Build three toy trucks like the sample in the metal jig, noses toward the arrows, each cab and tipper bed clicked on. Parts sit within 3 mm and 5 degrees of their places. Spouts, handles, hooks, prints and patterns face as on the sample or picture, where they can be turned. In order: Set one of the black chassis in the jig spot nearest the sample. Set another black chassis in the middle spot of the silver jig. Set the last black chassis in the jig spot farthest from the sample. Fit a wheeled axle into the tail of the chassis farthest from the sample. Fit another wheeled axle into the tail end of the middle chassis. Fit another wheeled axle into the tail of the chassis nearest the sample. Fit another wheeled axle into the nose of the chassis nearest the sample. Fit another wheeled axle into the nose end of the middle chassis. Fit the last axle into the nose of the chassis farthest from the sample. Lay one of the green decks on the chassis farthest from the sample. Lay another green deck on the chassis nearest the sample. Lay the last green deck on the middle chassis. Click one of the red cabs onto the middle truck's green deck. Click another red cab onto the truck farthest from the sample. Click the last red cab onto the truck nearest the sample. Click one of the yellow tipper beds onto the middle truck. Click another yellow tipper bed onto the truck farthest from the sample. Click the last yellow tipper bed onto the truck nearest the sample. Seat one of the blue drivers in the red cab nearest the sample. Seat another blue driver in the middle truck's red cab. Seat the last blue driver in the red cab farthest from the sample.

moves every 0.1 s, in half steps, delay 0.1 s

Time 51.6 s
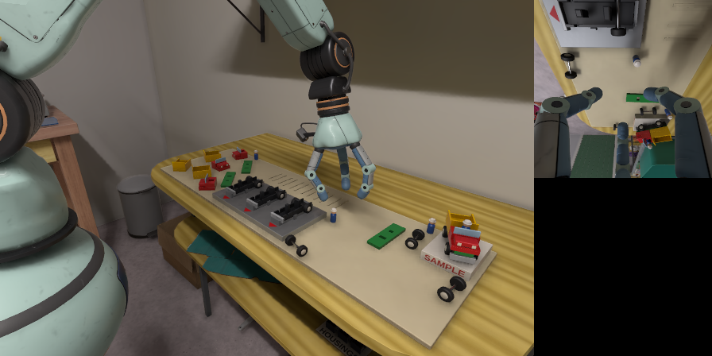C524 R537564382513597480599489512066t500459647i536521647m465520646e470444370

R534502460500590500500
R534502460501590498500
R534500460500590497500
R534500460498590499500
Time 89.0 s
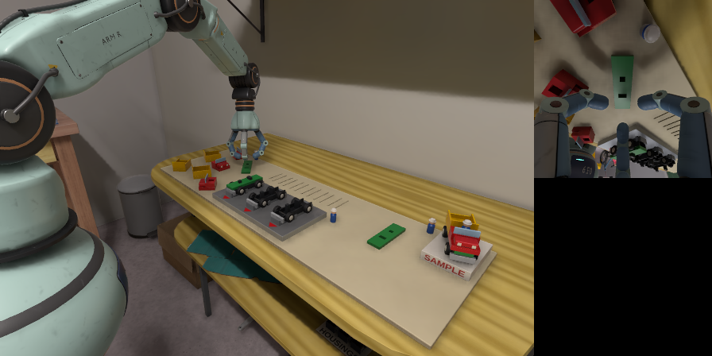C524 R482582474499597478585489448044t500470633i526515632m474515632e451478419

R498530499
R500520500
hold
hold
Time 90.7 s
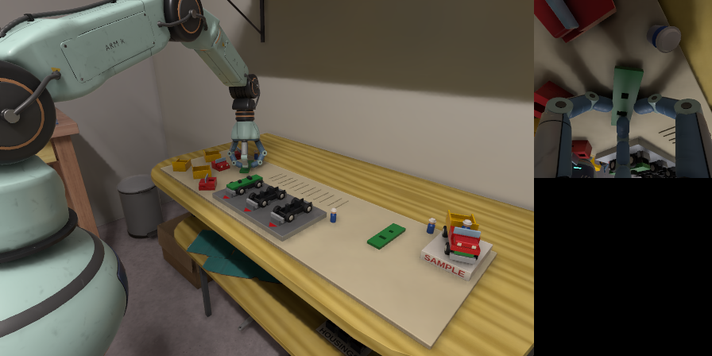C524 R482588474499597478585489449025t500477633i519514632m487507629e451482420

R514448463500468500500
R521452451498456499500
R524462443497448500500
R525472442499444502500
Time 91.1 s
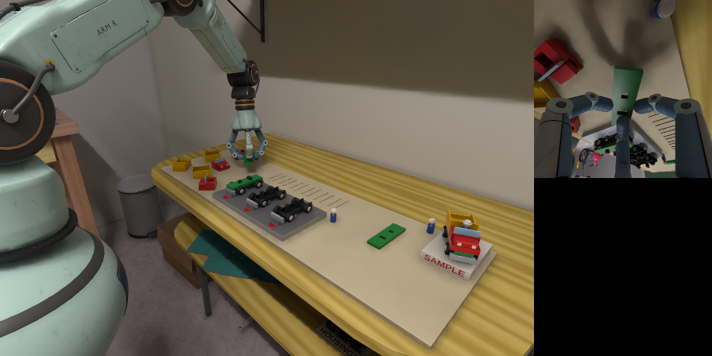C524 R485578467504598478594489469024t500477633i519514632m488507629e451469414

R526480440500444500500
R525484439498444499500
R525488439498444499500i495490496
R526492437500444500500
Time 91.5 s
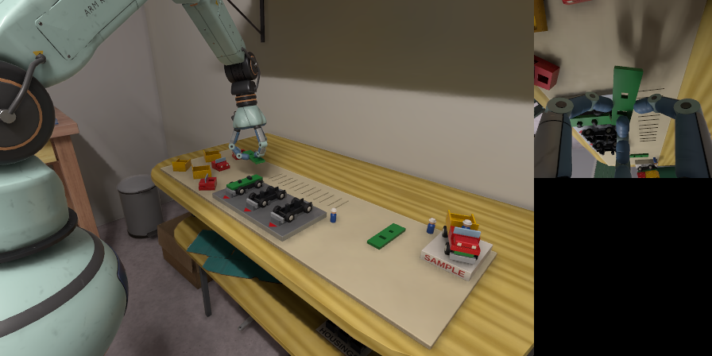C524 R490573453513597482599489510024t500477633i519514632m488507629e451457405

R526496437500444500500
R527498436498442499500
R527500436498442499500
R526500437500444500500
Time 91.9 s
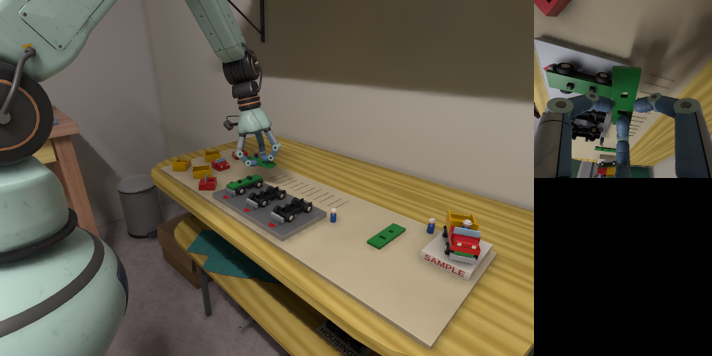C524 R496572440520597489585489551024t500477633i520513633m488507629e452448396

R527500438500444500500
R527500438498444499500
R527500438498442499500
R526500437497442500500
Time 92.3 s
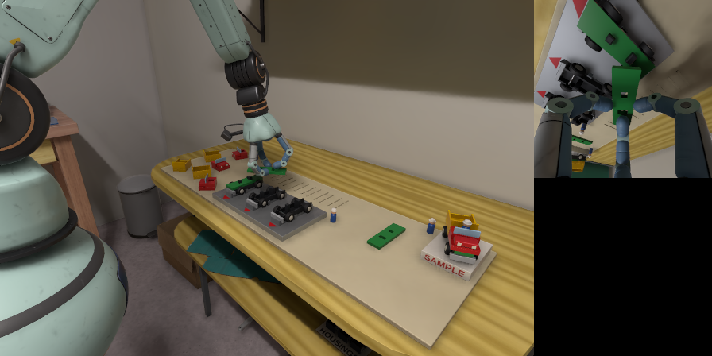C524 R502572426523597498556488582024t500477633i520513633m488507629e454442387

R527500436498444499500
R529498437500444500500i495490495
R529498440498444499500
R528500441498446499500
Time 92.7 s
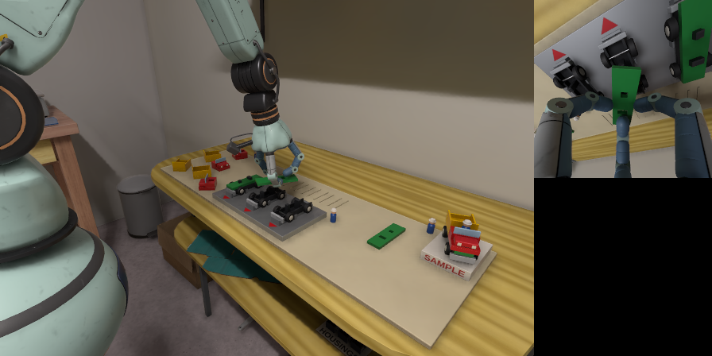C524 R508572413521597508517489598024t500477633i520513633m488507629e457438377

R526502444498450499500
R520506455498458499500
R514512468498468499500
R509514481499482502500
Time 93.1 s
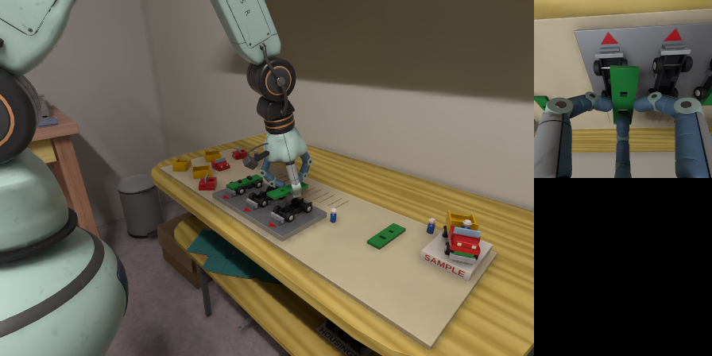C524 R513572401518597514482489598025t500477633i521512633m488507629e460438371

R503512492
R498508499500498500500
hold
R500500500
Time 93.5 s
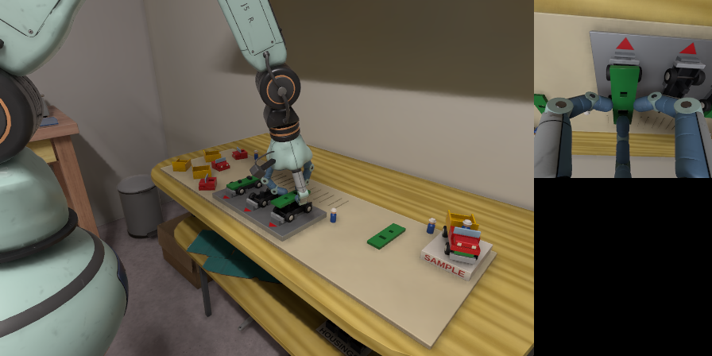C524 R514575399516597516474489596025t500477633i521512633m488507629e463439370

hold
hold
R503502502501502498500
R506504502502506497500
R504508501501506498500
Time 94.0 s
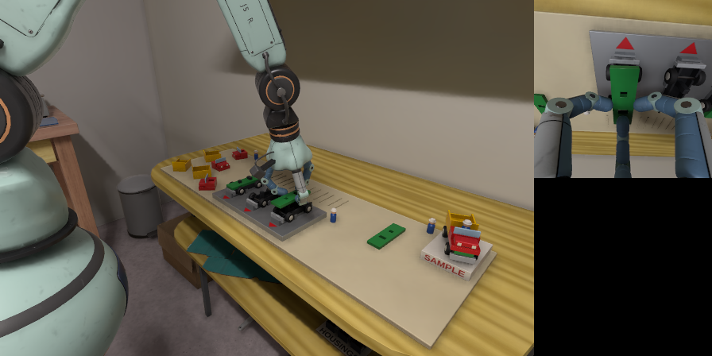C524 R514575399517597516474489596025t500477633i521512633m488507629e463439370

R503510500
R500510500
R500510500
R500512500
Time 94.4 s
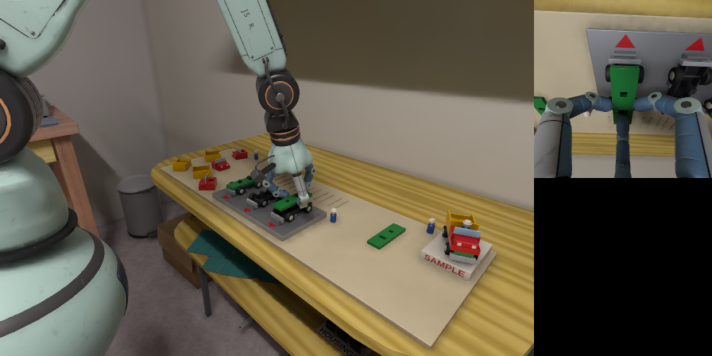C524 R515577399518597516477488597025t500477633i521512633m488507629e464440371

R500512500
R500512500
R500510500
R500506500
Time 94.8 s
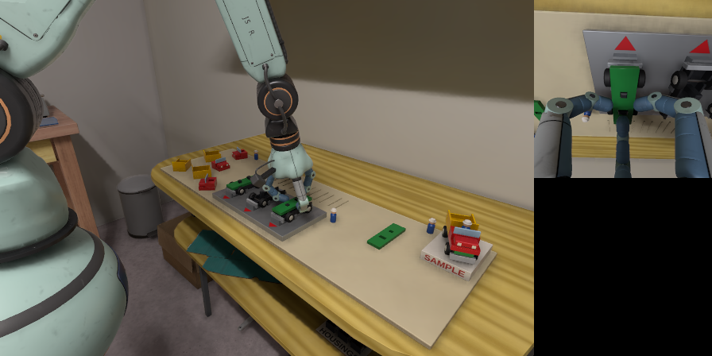C524 R515579399518597516477488597025t500477633i521512633m488507629e466442372

hold
hold
Rt500505497i495494496
R500498500t500502499i498497499
Rt500499500i501500500m499500500
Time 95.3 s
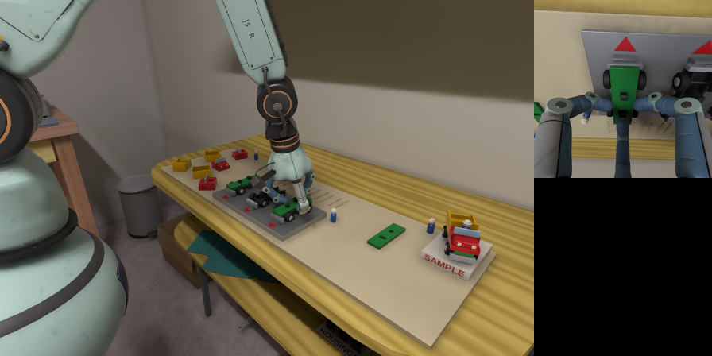C524 R515580399518597516477488597025t500477633i521513633m488507629e466442372

Rt500497500i503501500m497502500
Rt500495500i505503500m495503500
Rt500493500i507504500m490506502
Rt500496500i503502500m490506503
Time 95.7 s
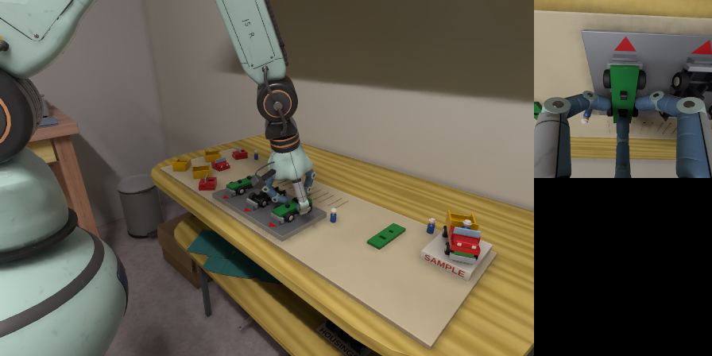C524 R515580399518597516477488597033t500473633i524514633m484509629e466442372

hold
R500496500m495503502
R500476500i499499499
R508456496
